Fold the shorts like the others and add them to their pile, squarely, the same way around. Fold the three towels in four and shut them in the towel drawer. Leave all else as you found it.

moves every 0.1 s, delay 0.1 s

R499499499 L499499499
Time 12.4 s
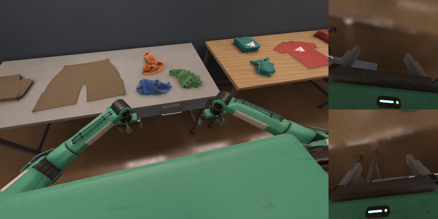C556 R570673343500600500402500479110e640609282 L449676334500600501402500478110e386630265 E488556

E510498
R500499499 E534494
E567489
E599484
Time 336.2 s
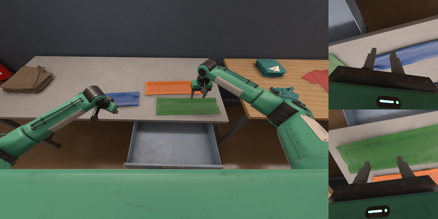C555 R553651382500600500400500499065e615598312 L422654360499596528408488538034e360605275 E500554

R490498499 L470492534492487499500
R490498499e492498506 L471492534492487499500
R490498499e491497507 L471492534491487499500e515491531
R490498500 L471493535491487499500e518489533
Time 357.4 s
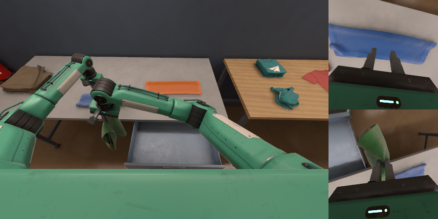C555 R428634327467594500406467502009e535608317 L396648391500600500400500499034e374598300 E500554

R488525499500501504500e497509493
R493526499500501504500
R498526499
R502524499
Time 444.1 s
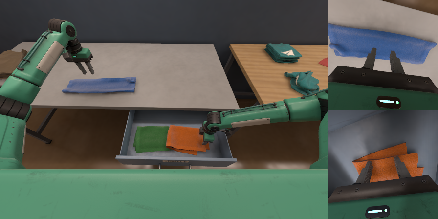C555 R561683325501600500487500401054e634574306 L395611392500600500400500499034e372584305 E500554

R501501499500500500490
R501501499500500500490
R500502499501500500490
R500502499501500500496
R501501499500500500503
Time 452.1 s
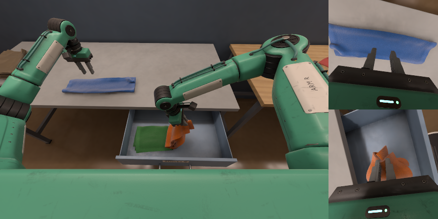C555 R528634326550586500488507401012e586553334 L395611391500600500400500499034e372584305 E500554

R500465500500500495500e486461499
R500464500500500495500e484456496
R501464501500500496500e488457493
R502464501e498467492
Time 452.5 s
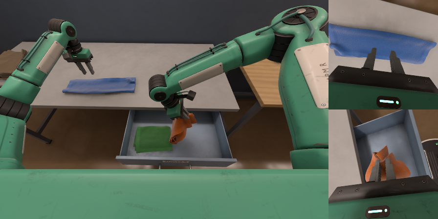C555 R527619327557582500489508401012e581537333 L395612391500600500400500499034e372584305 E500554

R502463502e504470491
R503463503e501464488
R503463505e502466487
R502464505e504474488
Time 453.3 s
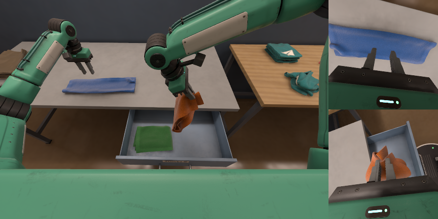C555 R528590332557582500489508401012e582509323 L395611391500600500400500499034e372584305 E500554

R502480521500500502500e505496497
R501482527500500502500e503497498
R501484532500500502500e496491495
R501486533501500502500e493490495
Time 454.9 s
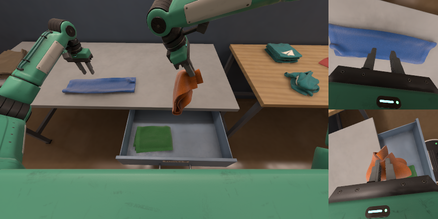C555 R528579349553585500488507401012e582503319 L395611391500600500400500499034e372584305 E500554

hold
hold
hold
hold
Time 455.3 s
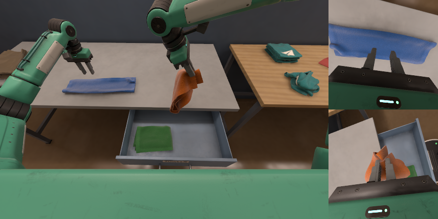C555 R528579349553585500488507401012e582503319 L395612391500600500400500499034e372584305 E500554

hold
hold
hold
hold
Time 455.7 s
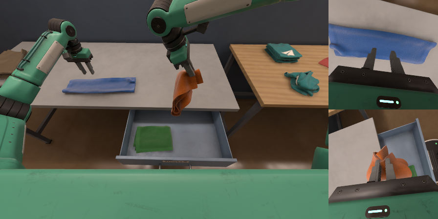C555 R528579349553585500488507401012e582503319 L395612391500600500400500499034e372584305 E500554

hold
hold
hold
R497499510
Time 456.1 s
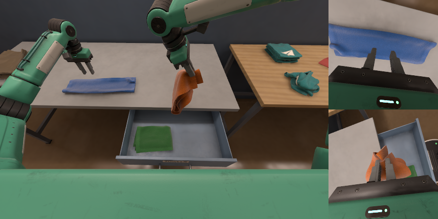C555 R528579349553585500488507401012e582503319 L395612391500600500400500499034e372584305 E500554

R493499522500500501500
R490499527500499502500
R491499526500499503500e487508507
R492499525
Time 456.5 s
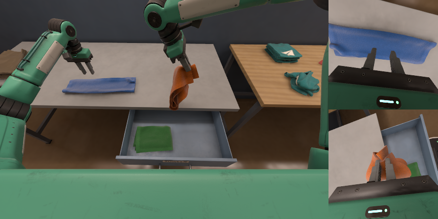C555 R524579360551586500489506401011e578506321 L395612391500600500400500499034e372584305 E500554

R492499524501500502500
R491499524501500502500
R491499524501500503500
R492499524
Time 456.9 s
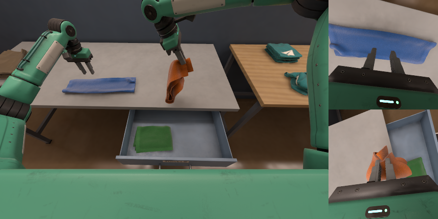C555 R521579370549587500488506401011e574509324 L395611391500600500400500499034e372584305 E500554

R492501524500499502500e483510506
R491504525500499503500e481512507
R490507526501500504500
R491512525501500504500
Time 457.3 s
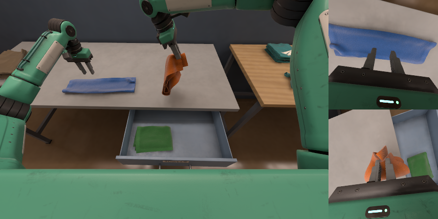C555 R517580381545589500488505401011e567513326 L395611391500600500400500499034e372584305 E500554

R492515522501500504500
R496517513501500504500
R501517504501500503500
R510516500500500503500
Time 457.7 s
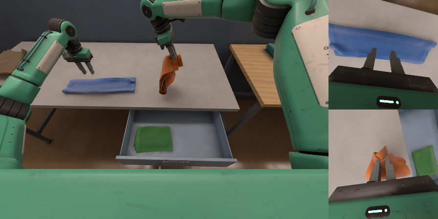C555 R514587389540592500488505401011e563520329 L395612391500600500400500499034e372584305 E500554

R517517499500500503500e515507502
R522519499500500503500e519506501
R524519499500500503500e522508501
R525519499500500503500e523510501
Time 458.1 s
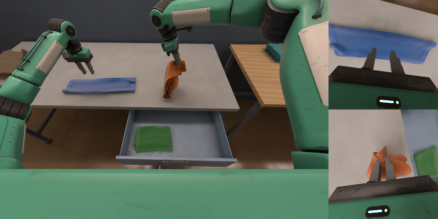C555 R522596389536593500488505401011e572524330 L395611391500600500400500499034e372584305 E500554

R525519498500500503500e522510501
R523519498500500503500e520509500
R522518499500500503500
R521517499500500503500
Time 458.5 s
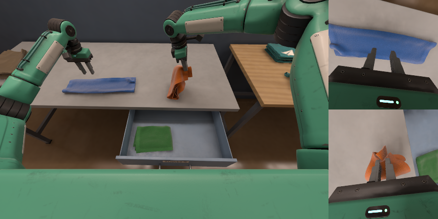C555 R531605389532595500488504401011e582527330 L395611391500600500400500499034e372584305 E500554

R520518499500500504500
R521518499500501504500
R521518498500501503500
R521517499500500503500
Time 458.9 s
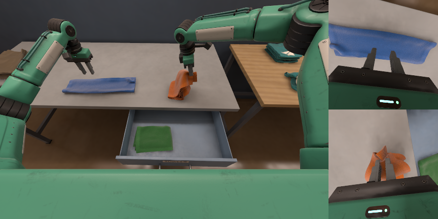C555 R540613389527596500487504401011e591531329 L395611391500600500400500499034e371584305 E500554

R520517499500500503500
R521518499500500504500e516510497
R521517499500500504500
R521517499500500504500
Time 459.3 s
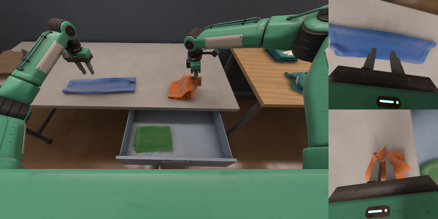C555 R549621390523597500487503401011e598535328 L395611391500600500400500499034e371584305 E500554

R520518498500500504500
R520518498500500505500
R520517499500500505500
R520518499500500505500
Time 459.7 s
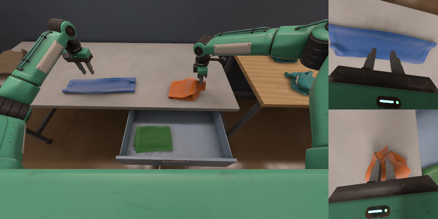C555 R557629389516599500487502401011e607540325 L395611391500600500400500499034e371584305 E500554

R520518499500500505500e514513495
R520517499500500505500e514512494
R521516499500501505500e514513494
R521516499500501506500e514512493
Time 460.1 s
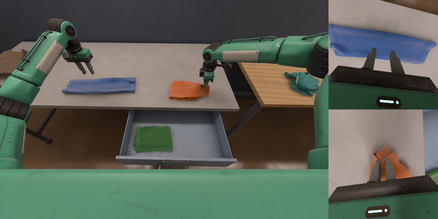C555 R564636390510600500487501401011e612544323 L395611391500600500400500499034e371584305 E500554

R521516499500500506500e514515493
R522515499501500506500e515514492
R520513499501500505500e513512492
R513508498500500503500
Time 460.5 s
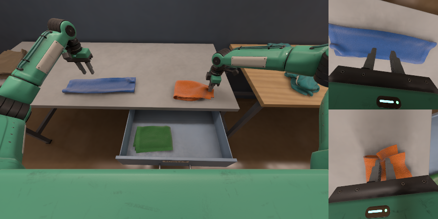C555 R573643390501600500487500401011e619549319 L395611391500600500400500499034e371584305 E500554

R505503499
hold
hold
hold
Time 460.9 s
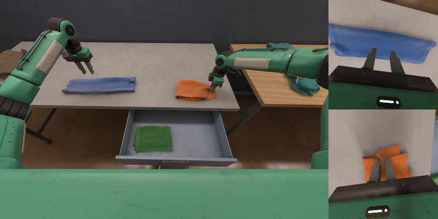C555 R575644390500600500487500401011e621550318 L395611391500600500400500499034e371584305 E500554

hold
R500502499
R500505499
hold
R501502499
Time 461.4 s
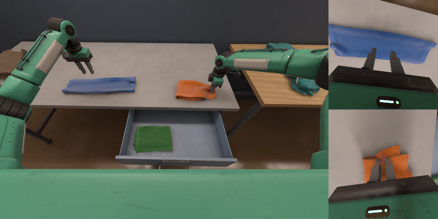C555 R575645390500600500487500401011e621551318 L395611391500600500400500499034e371584305 E500554

hold
hold
R500499499
hold
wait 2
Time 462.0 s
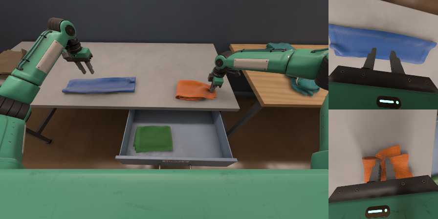C555 R575645390500600500487500401011e621551318 L395611391500600500400500499034e371584305 E500554

R500499499
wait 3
R500500499500500500520
hold
hold
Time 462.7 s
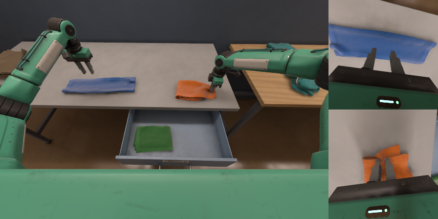C555 R575645390500600500487500401031e621551318 L395611391500600500400500499034e371584305 E500554

hold
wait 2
R501499499500500500524
hold
hold
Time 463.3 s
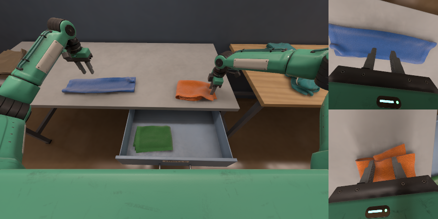C555 R575645390500600500487500401053e621551318 L395611391500600500400500499034e371584305 E500554

hold
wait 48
R502493501501501500500
R505487503
R506483504
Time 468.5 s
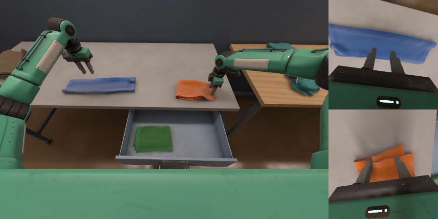C555 R576643390500600500486500401055e622550317 L395611391500600500400500499034e371584305 E500554

R505483504
R503488503
hold
R501499499
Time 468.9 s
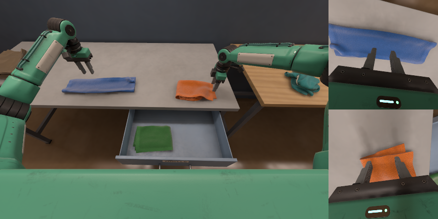C555 R578638392500600500486500401055e622548317 L395611391500600500400500499034e371584305 E500554

hold
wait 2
R497499491507499499500
R494498482513498499500
R492496479515497500500e518489484
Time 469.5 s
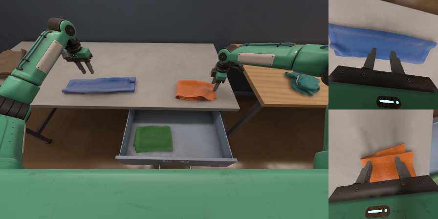C555 R577638391500600504487504401055e624548315 L395611391500600500400500499034e371584305 E500554

R493496483515497500500
R493498487514498499500
R494499490514498500500e513504488
R496498493514497500500e515513487
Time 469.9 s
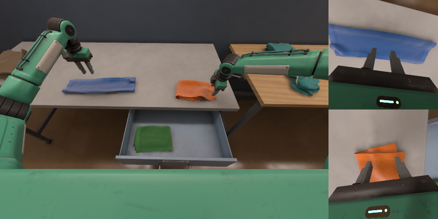C555 R574637384501597526491526404055e632544309 L395611391500600500400500499034e371584305 E500554

R498500495513498500500
R498509497508499500500
R498518498
R499514499
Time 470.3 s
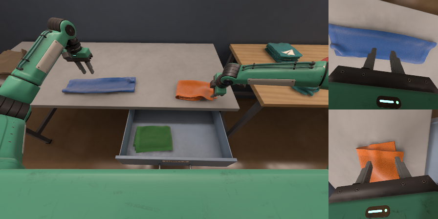C555 R573638382500591542493542410055e636548304 L395611391500600500400500499034e371584306 E500554

R500505499
hold
hold
hold
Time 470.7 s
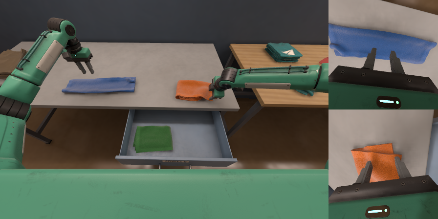C555 R572642382500591542493542410055e636550305 L395611391500600500400500499034e371584305 E500554

hold
R500501500
hold
R500501499
R500501499
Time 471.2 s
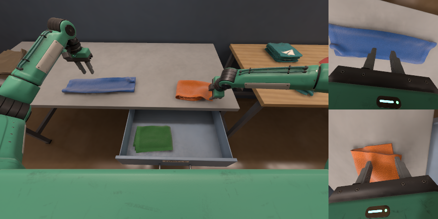C555 R572642382500591542493542410055e636550305 L395611391500600500400500499034e371584305 E500554

R500502499
hold
R500499499
hold
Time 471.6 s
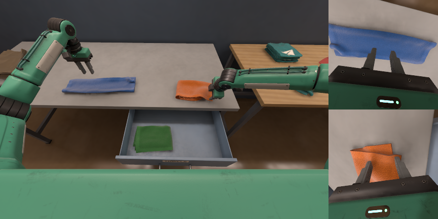C555 R572643382500591542493542409055e636550305 L395611391500600500400500499034e371584305 E500554

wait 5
R501500499
R501501499
R502501500
R505500500
R507500500
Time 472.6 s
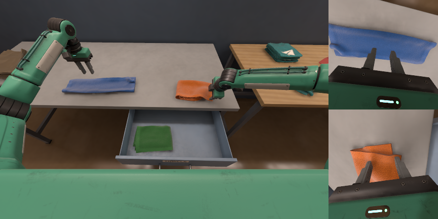C555 R573643382500591542494542409055e636550305 L395611391500600500400500499034e371584305 E500554

R507501500
R507500500
R507500499
R507501500
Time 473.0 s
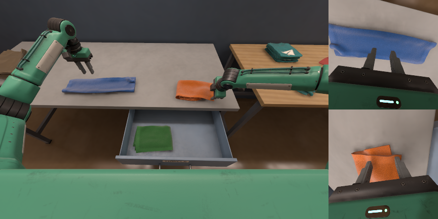C555 R575643382500591542493542409055e638551303 L395611391500600500400500499034e371584305 E500554

R506501500
R506500499
R507500499
R507501500
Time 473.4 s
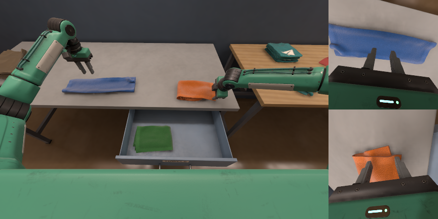C555 R578643383500591542493542409055e639551302 L395611391500600500400500499034e371584305 E500554

R507501500
hold
hold
hold
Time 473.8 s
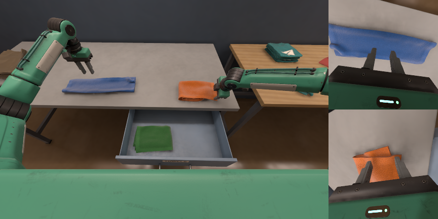C555 R580643383500591542493542409055e639551302 L395611391500600500400500499034e371584305 E500554

R501500499
R501496500498500500491
R502489501493498499500
R503485502488497498500
R502488502486497499500
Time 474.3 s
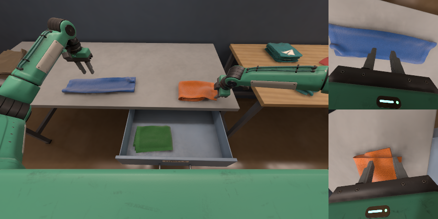C555 R580640383500593536495536407046e637548303 L395611391500600500400500499034e371584305 E500554

R502495503485498500500
R503500505485498500500
R504503505485498499500
R503505503486498499500
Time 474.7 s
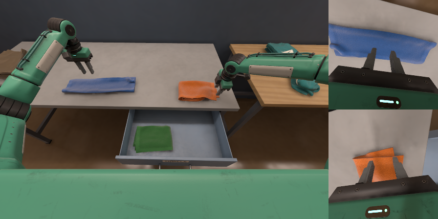C555 R581639385500599517498517401046e633548307 L395611391500600500400500499034e371584305 E500554

R501507501489499500500e482506517
R500514499494499500500
R500515499
R501509499
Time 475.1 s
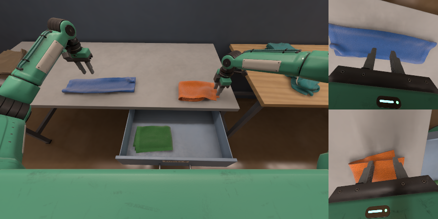C555 R582643386500600501501501400046e628550313 L395611391500600500400500499034e371584305 E500554

hold
hold
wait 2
R500500499
R500501499
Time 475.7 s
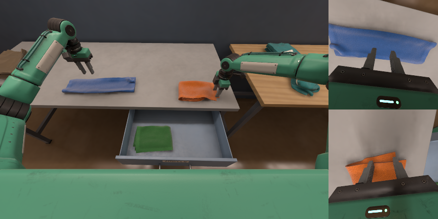C555 R582645386500600501501501400046e627552313 L395611391500600500400500499034e371584305 E500554

hold
R500501499
R500502499
R501502499
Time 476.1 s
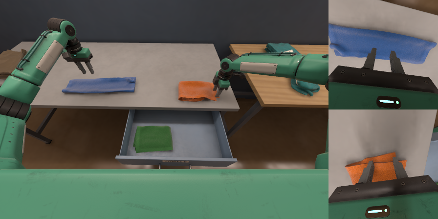C555 R582646386500600501501501400046e627552314 L395611391500600500400500499034e371584305 E500554

R500499499
hold
hold
hold
hold
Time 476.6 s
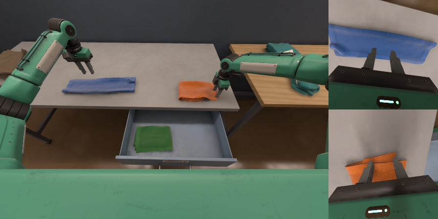C555 R582646386500600501501501400046e627552313 L395611391500600500400500499034e371584305 E500554

hold
hold
R501501499
hold
R501502499
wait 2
R501502499500500500488
hold
R501502499500500500497
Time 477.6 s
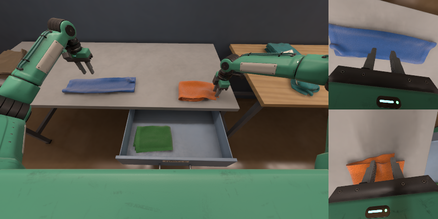C555 R582646386500600501501501400034e627552314 L395611391500600500400500499034e371584305 E500554

hold
R501503498
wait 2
R501503498499500500490
hold
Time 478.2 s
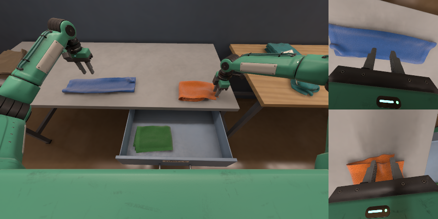C555 R582646386500600501501501400032e627553314 L395611391500600500400500499034e371584305 E500554

hold
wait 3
R501503499500500499490
hold
R501503498500500500496
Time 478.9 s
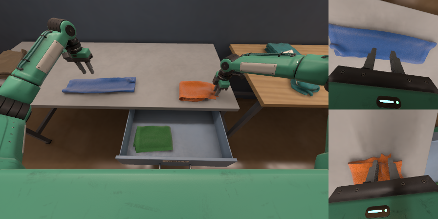C555 R582646387500600501501501400015e627553314 L395611391500600500400500499034e371584305 E500554

hold
hold
hold
R501503499499500499494
